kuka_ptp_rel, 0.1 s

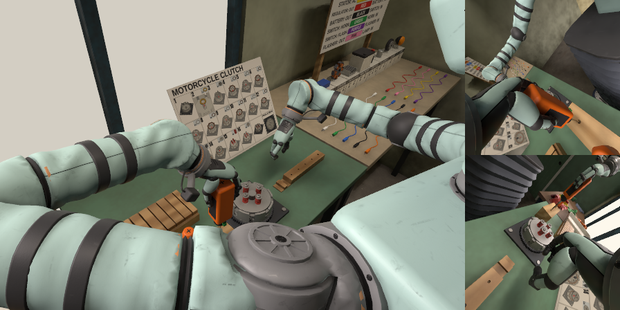R joints 56 35 -42 68 -118 104 67, 502 -133 116, 0 0 -100, -39 92 0, 15, tips 14 20 91, 14 59 92, 5 36 62. L joints 76 83 -77 134 118 -49 -13, 330 150 230, -1 -1 -100, -9 100 -1, 36, tips 13 -14 105, 21 -63 106, 6 -62 105. Torso joints 302. Base. Camera -42 341 709, 66 -37 -65, -45 -89 6

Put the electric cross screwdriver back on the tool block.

R: GRIP(15.6)
L: PTP_REL {A1 -1.26, A2 -0.76, A3 -0.55, A4 -0.26, A5 -2.15, A6 0.96, A7 0.01}
L: GRIP(21.3)
